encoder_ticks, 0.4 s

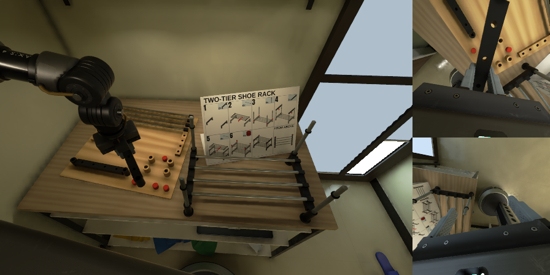R joints 151 59 -133 126 -84 29 -155, 383 -419 394, 0 0 -100, -84 -54 0, 110. L joints 110 50 -122 132 -74 -8 34, 418 352 211, 11 11 -99, 71 -70 1, 25. Torso joints 843. Head 13 49. Camera 126 17 705, 64 14 -76, 22 -98 0
3763,2719,539,3483,1091,2383,283,110,3303,2613,665,3550,1202,1956,2438,25,843,2192,2609

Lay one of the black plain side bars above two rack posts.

3764,2718,539,3483,1091,2384,283,110,3373,2453,713,3551,1230,2059,2387,0,843,2192,2609
